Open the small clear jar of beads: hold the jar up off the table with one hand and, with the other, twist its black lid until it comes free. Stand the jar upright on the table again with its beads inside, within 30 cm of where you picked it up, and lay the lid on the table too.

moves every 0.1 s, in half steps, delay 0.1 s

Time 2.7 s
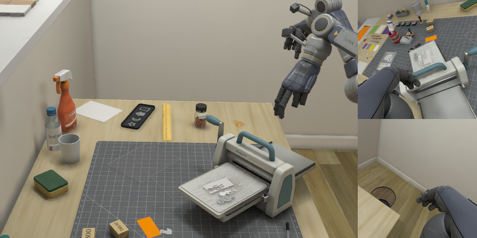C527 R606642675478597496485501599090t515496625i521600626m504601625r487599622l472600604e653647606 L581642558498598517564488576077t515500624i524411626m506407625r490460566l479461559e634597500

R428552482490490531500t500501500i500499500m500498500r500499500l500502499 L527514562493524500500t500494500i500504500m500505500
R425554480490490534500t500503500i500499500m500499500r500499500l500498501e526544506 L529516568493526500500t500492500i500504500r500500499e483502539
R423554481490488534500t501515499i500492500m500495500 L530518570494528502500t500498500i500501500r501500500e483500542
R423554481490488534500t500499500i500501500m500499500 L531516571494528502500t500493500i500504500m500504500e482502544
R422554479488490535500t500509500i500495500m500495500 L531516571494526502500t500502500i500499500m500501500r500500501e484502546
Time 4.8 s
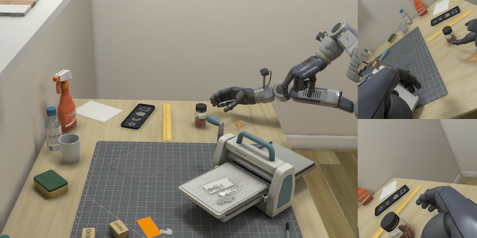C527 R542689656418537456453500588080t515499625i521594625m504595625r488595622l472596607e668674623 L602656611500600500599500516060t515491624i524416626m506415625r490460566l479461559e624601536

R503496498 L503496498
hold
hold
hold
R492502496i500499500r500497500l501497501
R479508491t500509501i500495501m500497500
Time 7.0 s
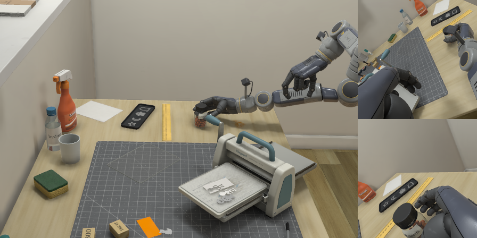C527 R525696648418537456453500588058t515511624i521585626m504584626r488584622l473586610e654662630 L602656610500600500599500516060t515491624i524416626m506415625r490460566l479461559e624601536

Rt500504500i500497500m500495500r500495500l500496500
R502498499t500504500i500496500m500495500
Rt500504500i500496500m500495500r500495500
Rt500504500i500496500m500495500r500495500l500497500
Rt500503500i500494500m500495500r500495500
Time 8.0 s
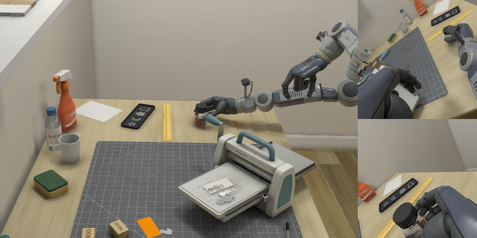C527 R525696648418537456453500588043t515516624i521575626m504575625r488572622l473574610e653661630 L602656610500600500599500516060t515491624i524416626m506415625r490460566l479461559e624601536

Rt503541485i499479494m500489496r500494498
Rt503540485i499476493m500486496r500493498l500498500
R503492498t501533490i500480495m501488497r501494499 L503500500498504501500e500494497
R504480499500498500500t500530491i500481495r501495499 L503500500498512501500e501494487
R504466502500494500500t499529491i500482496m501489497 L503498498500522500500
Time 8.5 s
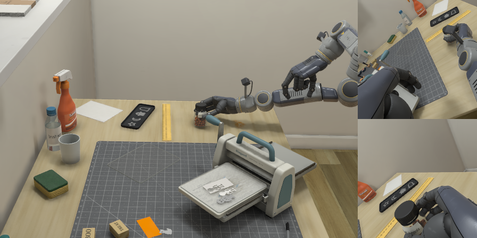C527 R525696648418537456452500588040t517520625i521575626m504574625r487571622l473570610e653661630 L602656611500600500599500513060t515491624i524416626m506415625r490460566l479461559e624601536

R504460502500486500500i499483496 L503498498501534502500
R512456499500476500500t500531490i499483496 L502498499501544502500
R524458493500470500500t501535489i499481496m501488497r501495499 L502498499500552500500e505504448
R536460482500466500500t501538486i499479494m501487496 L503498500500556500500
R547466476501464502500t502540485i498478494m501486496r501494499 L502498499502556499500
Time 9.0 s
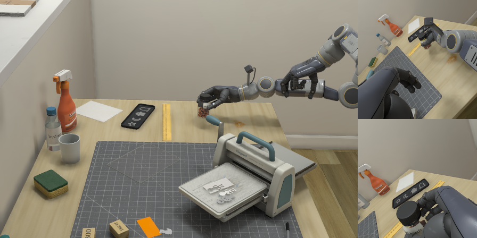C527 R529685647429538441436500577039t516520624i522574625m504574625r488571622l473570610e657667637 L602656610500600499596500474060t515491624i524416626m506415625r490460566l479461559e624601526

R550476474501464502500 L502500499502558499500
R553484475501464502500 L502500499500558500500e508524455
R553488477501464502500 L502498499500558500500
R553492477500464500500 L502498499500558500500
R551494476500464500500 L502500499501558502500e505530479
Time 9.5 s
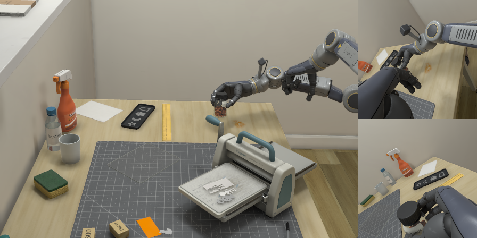C527 R543680639453538421414499551039t516520624i521574625m504574625r488571622l473570610e664673643 L602655610500600500568500426060t515491624i524416626m506415625r490460566l479461559e627607513

R553496477500464500500 L502500499501558502500
R551496476500464500500 L502498499500558500500
R551496476500466503500 L502498499500558500500
R551496476500466503500 L503500500500558500500
R551496476500464500500 L503500500498558501500e493522525
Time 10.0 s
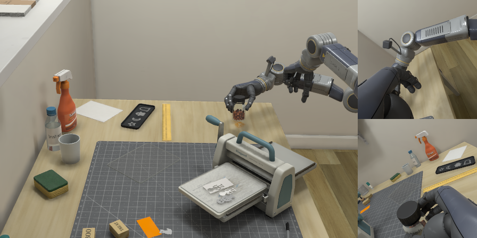C527 R559680632481538409402498520039t516520624i521574625m504574625r488571622l473570610e666675647 L602656610501600500519500402060t515491624i524416626m506415625r490460566l479461559e627617511

R552494473500464500500t501540485r500494498 L502500499500558503500
R552494473500466500500 L502500499501558502500
R550496474500466500500 L502500499500560500500
R549496473500464500500 L502500499498560501500e490498551
R551494471500464500500 L503498500498558501500
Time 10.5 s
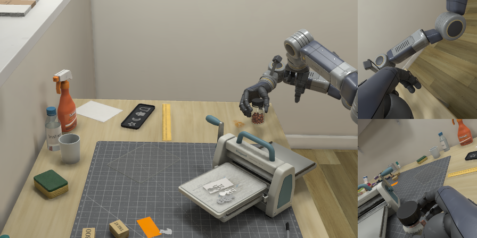C527 R574679624512538408401498486039t516520624i521574625m504574625r487570621l473570610e665674649 L602656610500600500463500407060t515491624i524416626m506415625r490460566l479461559e625622520

R552494470501464502500 L503498500500558500500
R552496470501464502500 L502500499500558500500
R552496470500466500500 L502500499500558503500
R551494471500466500500 L503498500501556502500e501478563
R548494471500468500500 L502498499500552500500
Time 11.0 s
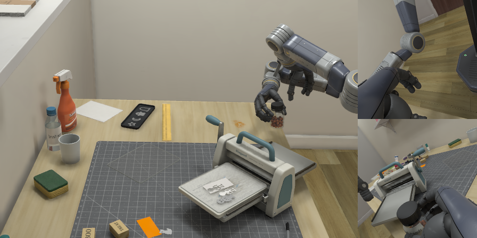C527 R589678617542539418411498454039t516520624i521574625m504574625r487570621l473570610e663672650 L602656611500600500419500441060t515491624i524416626m506415625r490460566l479461559e623620536

R541496476500472500500t500540485r501494499 L502498499498546501500
R535498480500476500500 L503500498498540501500
R527496483500482500500 L503500498500530500500
R520496486500486500500e494494499 L502500499500520500500e505482528
R513498491500492500500e494496499 L502498499500512503500
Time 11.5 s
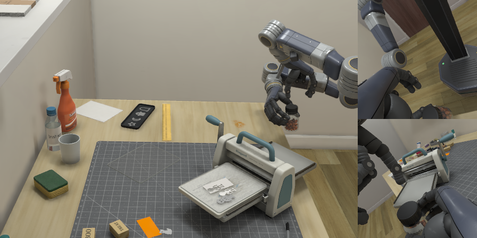C527 R599677612560539430424497435039t515520624i521573625m504574625r487571622l473570610e662671649 L602656611501600500403501475060t515491624i524416626m506415625r490460566l479461559e624615551

hold
hold
L503500498500500500500
hold
R503496498500500503500 L503502498500498500500t500497500i500501500m500501500
R505496497502500506500 L503502498500492500500t500487499i499506500m500506499r500499498l500500499
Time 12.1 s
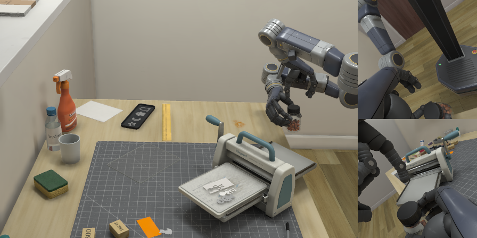C527 R600677611561539431426497433039t515520624i521573625m504574625r487571622l473570610e662671648 L602656611500600500402500479060t515491624i524416626m506415625r490460566l479461559e624613552

R508496497504500509500 L503504498500484500500t500497500i500501500m500502500r500500499l500501500
R508496497505500511500 L503508498500478500500t501487498i500507499m500508499r500500498l500500499
R507498495504500509500 L503512498502474499500t500505500i500500499m500499500r500500501l500500501
R505498497503500508500 L502514499502468499500i500499500m500499500e495512462
R503498498503500505500 L502516499500464500500
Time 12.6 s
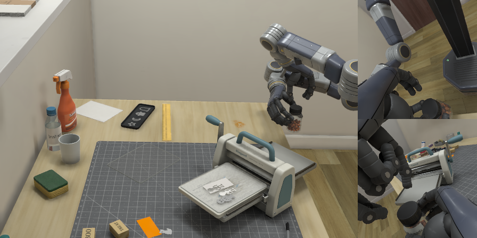C527 R602677611557546432426493433039t515520624i521573625m504574625r487571622l473570610e664672648 L602658610500600500408500460047t515482624i523421625m506421625r490460565l479461559e623616546

R503498498 L502516496500464500500
L503514498500464500500
L502514499500466500500
L502514499500468500500
L502512499501472502500e503510466
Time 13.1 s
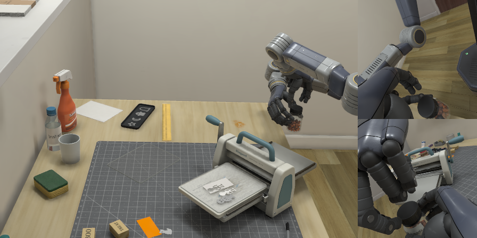C527 R602677610557548433426493433039t515520624i521573625m504574625r487571622l473570610e664673648 L602663610500600499427500432054t515488624i524419625m506419625r490460566l479461560e623621534

L502510499503478500500e501506474
L502510499502486499500
L503514498500492500500t500496500i500501500m500501500
L502518499t501485498i500507499m500506499r500500498l500500498
L503514500t500496500i500502500m500501500r500500499l501500500
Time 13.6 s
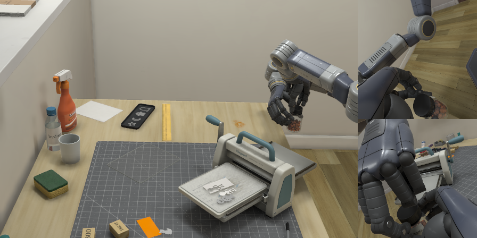C527 R602677610557548433426493433039t515520624i521573625m504574625r487571622l473570610e664673648 L602667610500600500439500421051t515485624i524419625m506420625r490460566l479461560e623623528

L503506500t501486498i499508499m500507499r500500498l500500498
Lt499505501i500500501m500500501r500500501l500500501
Li500499500
Rt503540485i499479495r502492498 Lt499505501i501504501m500504501
Lt500501500i500505500m500505500
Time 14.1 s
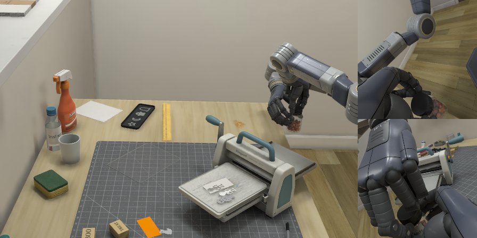C527 R602677610557548433426493433039t514520624i521573625m504574625r487571622l473570610e664673648 L602668610500600500439500421045t515483624i523424625m506423625r490460566l478461559e623624528

Li500505500m500505500
Li500506500m500505500
Li500506500m500505500
Li500501500m500505500
Lm500505500
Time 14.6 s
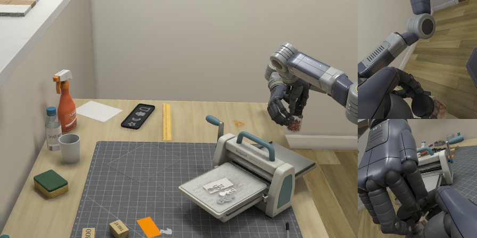C527 R602677610557548433426493433039t515520624i521574626m504575626r488571622l473570610e664673648 L602668610500600500438500421037t515483624i524431626m506432625r490460566l478461560e623624528

Lt501492499i499506498m500503498
Lt502477496i498514497m500510496r500500498l501500498
Lt502470492i498517495m500513494r500500497
R503498500 Lr500500497l501500497
Lt503471492i498518495m499515494r500500497
Lr500500497l501500497
Lr500500497
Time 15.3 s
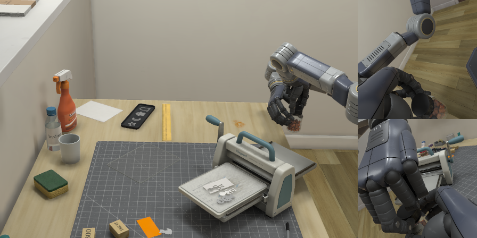C527 R602677610557548433426493433039t515520624i521574626m504575626r488571622l473570610e664673648 L602668610500600500438500421032t515480624i524432626m506434625r490460563l479461557e623624528

Lt503469490i497518494r500500497l500500498
Rt501521495i499489498m500492498r500496499 Lt504464487i496521493m500517493r500500497l500500498
Rt500501500i500499500m500499500r500499500 Lt504460485i496523492m500519492l500500498
Rt500499500i500501500m500501500r500502500l500502500 Lt503467489i497520493m500516493r500499498l500499498
Rt500498500i500503500m500503500r500503500l500503500 Lt503470491i498519494m500515494
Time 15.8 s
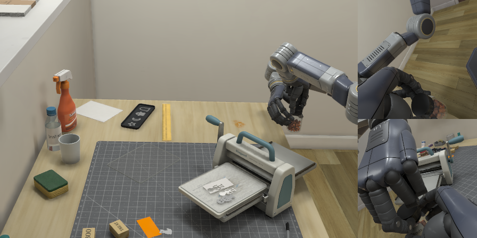C527 R602677610557548433426493433042t515519625i521575626m504576626r488572622l473570610e664673648 L602668610500600500438500421032t515479624i524432626m506434625r491460558l479461553e623624528

Rt500497500i500503500m500504500r500504500l500505500 Lt503471491l500499499
Rt500492499i500506499m500506499r500507500l500510500 Lt503472492i497518495m499514495r499499499l500499499
Rt500495499i500504499
Rt500498500i500501500m500501500
R500500500499500498500t500499500i499500500r500503500l500504499 L504498499500506500500r500498499l500499500
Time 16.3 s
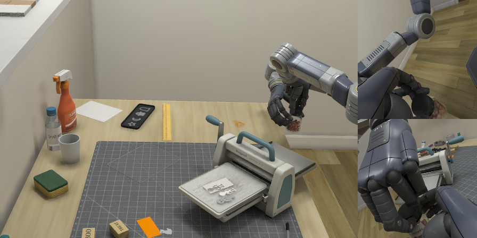C527 R602677610557548433426493433055t515512624i522581625m504582625r488580622l472581610e664673648 L602668610500600500439500421032t515480624i525433626m506434625r490459556l478459551e623624528

R500500500498500494500t500500501 L504498499500518500500
R498502501496500491500 L502498499500536500500
R495504503496500488500 L500498500500554500500
R496502505496500488500 L503498500500562500500e499480579
R498502504497500490500 L504498502500562500500t503469491i497518494m500514494
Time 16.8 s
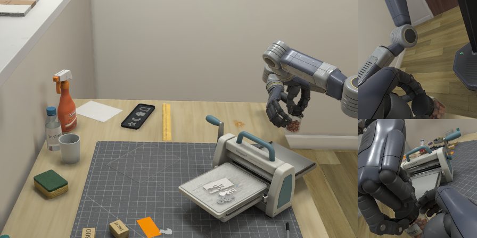C527 R601678611561541432426497433054t515512625i521581625m504581626r488582622l472584609e662671648 L602668610501600500416501445032t515480624i524433626m505434625r490457556l478458551e623623536

R500500500498500494500t500503500i500499500m500499500r500497500l500497500 L503498500501552502500t503471491m500513494
Rt501510499i500495500m500497499 L503498498501536502500t503469490m500514494
Rt500503499i500498500m500498499 L502498496498522501500t503471492m500513495
Rt500511498i500493499m500496499
Rt499497500i501500500m500500501
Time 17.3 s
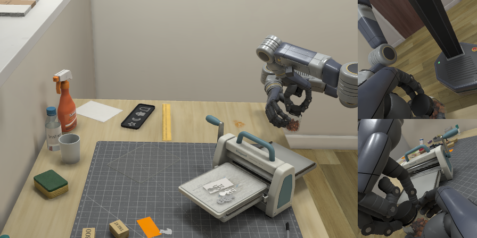C527 R600678611562538431426500433046t515517624i521578625m504579625r488579622l472581609e661670649 L602668610500600500402500479032t515480624i524433626m506435625r490457556l478458551e624620551

Rt500496500 L503500498
Rt500506500i500496500m500499500r500494499l500494500
Rt502524495i499487498m501494498
Rt503538488i499480496m501490497
Rt504538486i499478495m500489497r500495499
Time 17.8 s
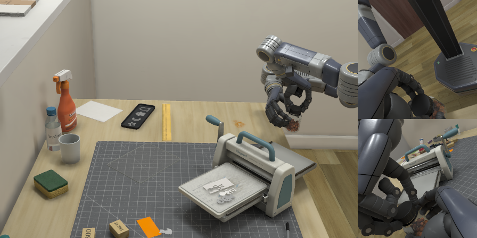C527 R600678611562538431426500433042t515520624i521577625m504578625r487575621l472576609e661670649 L602668610500600500402500479032t515481624i524433626m506435625r490457556l478458551e624620552

Rt504538486i499477494m500488497l500498500
Ri499476494m500487497r500494499
Rl500498500 Lt504466489i497519493m500514494
Rr501495499 Lt505462486i497521492m500516493
Lt505459484i496522491m499517492
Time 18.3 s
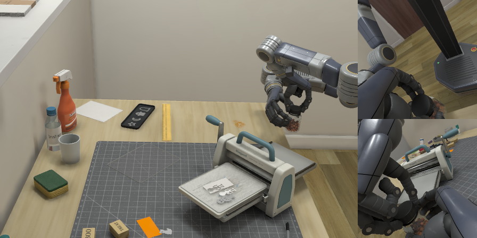C527 R600678611562538431426499433040t515521624i521576625m503577625r487574621l472574609e661670649 L602668610500600500402500479032t514481624i524434626m507435625r490457556l478458551e624620552

R502500499500502500500 L504498499500496500500t505462486i496521492m499516493
R503500500500504500500 L503498498500490500500t504470491i497517494m499512495l500500499
R504498499502508499500 L502496499500482500500t505466489i497519493m499514494
R503498498502512499500 L503496500500474500500t506462487i497520493m499516494
R504500499500516500500 L503498498500468500500t507459484i496522491m499517492l501500500e495504462
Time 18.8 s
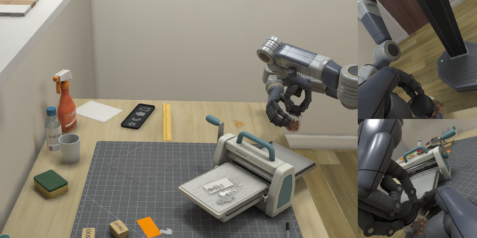C527 R600678611559538429423500436040t515521624i521576625m503576625r488574621l472573609e663671648 L602668610500600500405500469032t514481624i524434626m506435625r490457556l478458550e624620549

R504500499500518500500 L503498498501460502500
R504498499500518500500 L503498498501456502500
R504498499500520500500 L503496498502456499500t505462486i498521493m501515494
R504500499499520498500 L503498500500456500500t504461485i498522492e501506453
R506500501499520498500 L503498500500456500500t504459485i497523492m500516494
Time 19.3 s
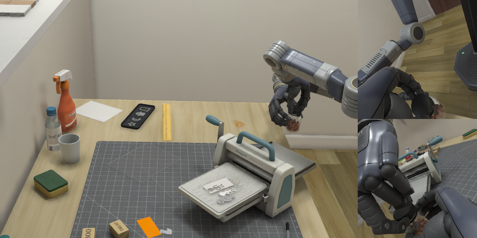C527 R601678611546538420413499450040t515521624i521576625m503576625r488573621l472573609e671678646 L602668610500600500424500435031t516481624i524434625m506435625r490457556l478458550e623623536

R506500501500520500500t504539485i499478495m501489498 L504498499500458500500t504459484m499516493
R504500499502518499500 L504498499500458500500
R504500499502518499500 L503498498500456500500e506500457
R504500499500520500500 L504498499500456500500
R504500499500520500500 L504498499500456500500
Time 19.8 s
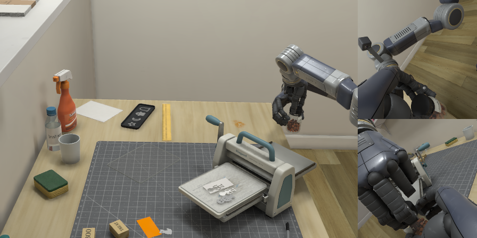C527 R601678611530538413406499467040t515520624i521575625m504576625r488574621l472573609e680683644 L602668610501600500457500410031t514480624i523434626m505435625r490457556l478458550e624625523

R506500501499518498500 L504498499500456500500
R506500501499518498500 L504498499500458500500e506488471
R504500499502520499500 L503498500498458501500
R504500499502520499500 L503498500498456501500
R506500501500520500500 L504498499500456500500
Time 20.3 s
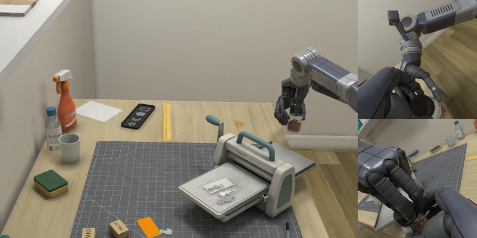C527 R602678611514538408401499485040t515520624i521575625m504576625r488573621l472573609e689687642 L602668610500600500498500400031t514480624i523433626m505435625r490457556l478458550e627622513

R504500499500520500500 L504498499500456500500e504470482
R504502499499518498500 L503500500498456501500
R506502501499518498500 L503500500498458501500
R504500499502520499500 L503498500500458500500
R504500499502520499500 L503498500498456501500e499460508
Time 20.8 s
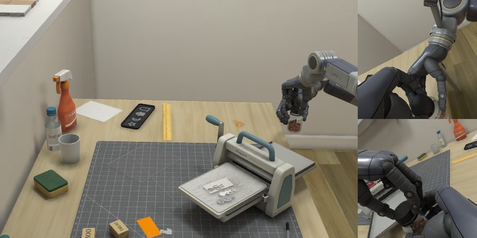C527 R603678611497537407400499503040t515520624i521575625m504576625r488573621l472573609e700689640 L602668610501600501539500408031t514480624i523433626m505434625r490457556l478458550e628615509

R504500499500520500500 L504500499498456501500
R504500499500518500500 L504498502498456501500
R504500499500518500500 L503498500498456501500
R504500499499520498500 L503500500498456501500
R504500499499520498500 L503498500498456501500
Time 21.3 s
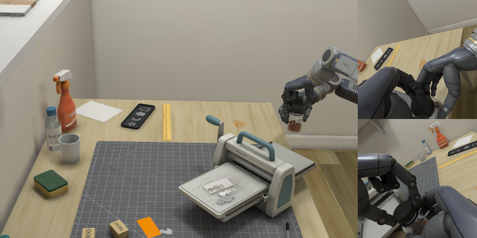C527 R603678611479537410402499522040t515520624i521575625m504576625r488573621l472573609e709691640 L602668610500600501573500432031t514479624i523433626m505434626r490457556l478458550e627607513

R504500499500520500500 L503498500498456501500e491488536
R503502498502520499500 L502500499498456501500
R503502498502518499500 L502500499498456501500
R504502499500518500500 L503500500498456501500e492494545
R504500499500520500500 L503498500498456501500
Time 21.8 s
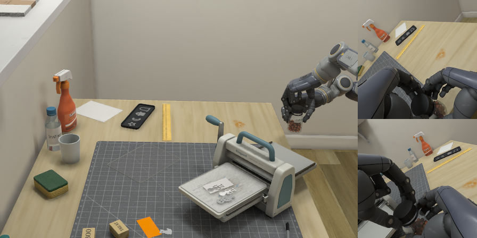C527 R604678612463538415408499540040t515521624i521575625m504576625r488573621l472573609e719690640 L602668610500600501595500468031t514479624i523433626m505434626r490457556l478458550e625605522

R505500497499520498500 L502498499497456500500
R503500498499518498500 L502500499497456500500e496498550
R503500498500518500500 L500500500498456501500t506461485i497525490m500518492
R504500499500520500500 L502498499498456501500
R506500498500520500500 L502498499500456500500
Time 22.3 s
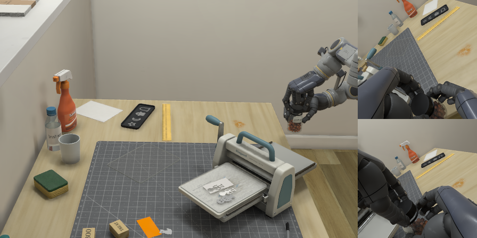C527 R604679612448537423417500556040t515521624i521576626m504576625r488573621l472573609e725689642 L602668610500600501599500510031t515479624i524433626m505434625r490457556l478458550e623604534

R506500498500518500500 L502498499500456500500t504467490i497521493m501514495e501506543
R503500498500518500500 L502498499498456501500t503471492i497519494m501511496
R503500498500518500500 L500498500498460501500
R503498498500516500500 L500500500500466500500t502470491
R503498498500512500500 L502500499500472500500e504500527
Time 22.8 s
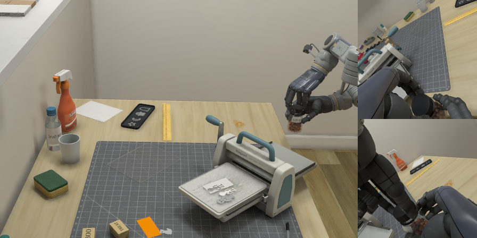C527 R604679612435537434428500570040t516521624i521576626m504577625r488573621l472573609e728688643 L602668610500600500587500549032t516481624i523433626m506435626r490457556l478458550e623607545

R502498499500510500500i500477494r500496500 L502498499500478500500
R502498499500506500500 L502496499500488500500
L502494499500496500500
L502494499
L502494499e501490502
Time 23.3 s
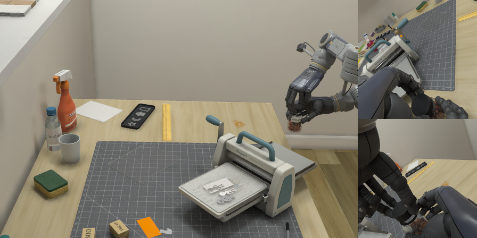C527 R604679612431538438433500574040t516521624i522576626m504577626r487573622l472573609e728689643 L602668610500600500580500560032t515480624i523433626m506434626r490457556l478458550e624607549

Le502484503
L502496499
hold
Rt502538485r500495499
hold
Rt501532489i499481495m500490497 L502494499t502475494i498516495m500509497
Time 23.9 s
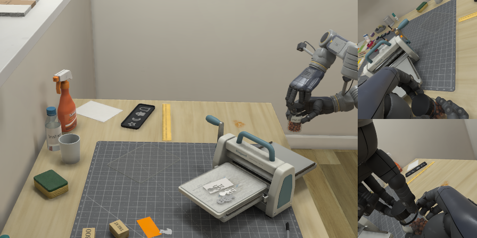C527 R604679612432538438433500574040t516521624i522576626m504577626r487573622l472573609e728688643 L602667610500600500580500560032t515480624i523433626m506434626r490457556l478458550e624605550

Rt501528492i499484497m500492498r500496499 L502484499t501478495i498515496m500507498
Rt500525493i499486497m500493498 L502478499t501481496i498513496m500506498
Rt500522494r500497500 L502476499500502500500t501482496i498512496m500505498e503482500
R497498507t500521495i500487498m501494499 L502476499500504500500t501483497e504474499
R490498517t499520495i500488498m501495499r501498500 L502480499500508500500t501484497i499511497m500504499e505472497
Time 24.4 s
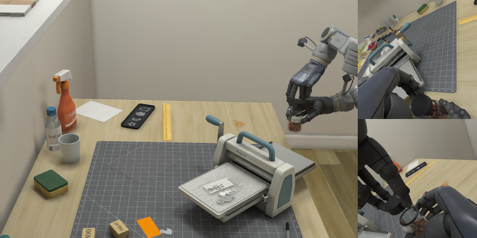C527 R604679612432538437432500574041t516520624i521576625m503576625r487573622l472573609e728688643 L602662610500600500580500560033t514481624i523433626m506434626r490457556l478458550e625602549

R477500533t499519496i500489498r501497499 L502482499500508500500t501485497e504478495
R463502548 L502482499500508500500i499510498
R454502562t500518496r500497499 L498482501500510500500i498510497
R447502574i499490498m500496499r500498500 L500482503500510500500t502486498
R442502580503502500500 L496482505500508500500
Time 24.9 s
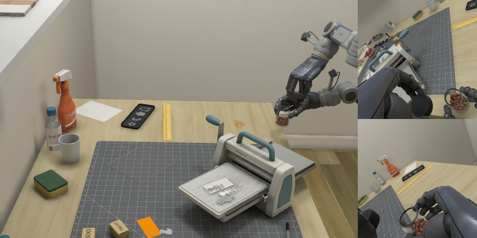C527 R594679625432538437432500574042t514519624i522575625m504577625r488573622l472573609e722689641 L601657610500600500585500552033t514481624i524433626m506434626r490457556l478458550e625597548

R440502582t501518496 L491486509500510500500
R440502582 L488500514500514500500t503486498
R441502583r500497499 L481518518500518500500
R441502583503500500500 L477534523500524500500
R442502580 L474546526501530502500t501485497
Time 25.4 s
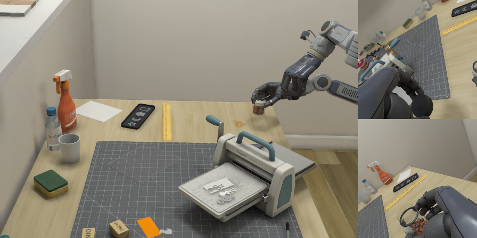C527 R577681648431538438433499574042t515520624i521576625m504577625r487573622l472573609e703690641 L597658615500600500592500540033t515482624i524433626m506434626r490457556l478458550e625597548

R442502580 L472554527501534502500t501483497
R440502582 L472556527501534502500t501482497i499511497m500505498
R443510579503502500500 L472556527501534502500t502481496i498512497m500506498
R447522574 L472554527500536500500
R457534557 L474556526500536500500
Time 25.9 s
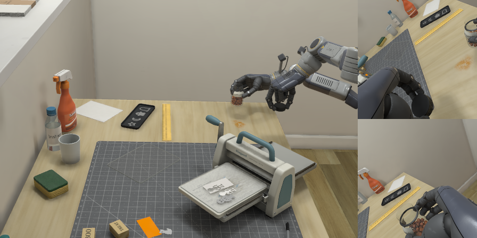C527 R559683671431539439433498574042t515520624i521576625m504577625r487573622l472573609e683684649 L589674623500600500600500508033t515481624i524433626m506434626r490457556l478458550e624606548

R472546537 L476558525503534500500e498534497
R487548519 L479562519503528500500e498534504
R497538507 L483568514501520502500e503542510
R502528499 L488568511501512502500e504544512
R502520496 L495564506e505542514
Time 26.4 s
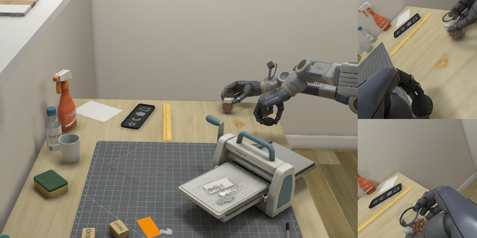C527 R554695679431539439433497574042t515520624i521576625m504577625r487573622l472573609e676680655 L582692629500600499598500482033t515481624i523433626m506434626r490457556l478458550e623617549

R502510496 L498552501e505532511
L502538499e504522509
R502502496 L502524499
L502518499
L500510497
